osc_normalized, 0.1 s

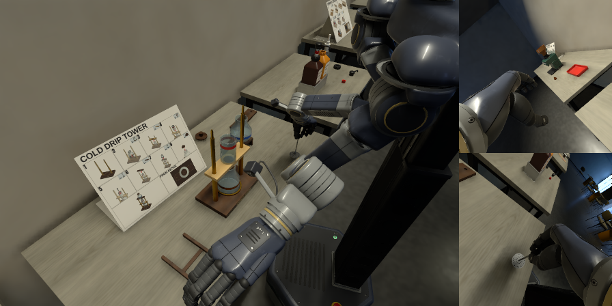R 237 -205 120, 0 0 -100, -34 -94 0, 5, tips 16 37 124, 21 57 126, 3 57 125, -12 73 122, -28 75 109. L 352 556 349, 29 38 -88, -50 -72 -48, 74, tips 15 -2 124, 21 -91 126, 4 -92 125, -12 -92 122, -28 -93 107. Base. Camera 279 718 794, 20 -72 -66, -96 -27 0

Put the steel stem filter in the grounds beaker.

[0.000, -0.001, 0.045, 0.000, 0.000, 0.000, 1.00, 0.000, 0.000, 0.000, 0.000, 0.000, 0.000, 0.000, 0.000, 0.000, 0.000, 0.000, 0.000, 0.000, 0.000, 0.000, 0.000, 0.000, 0.000, 0.000, 0.000, 0.000, -0.54, 0.000, 0.000, 0.000, 0.000, 0.000, 0.000, 0.000, 0.000, 0.000, 0.000, 0.000, 0.000, 0.000, 0.000, 0.000, 0.000, 0.000, 0.000]
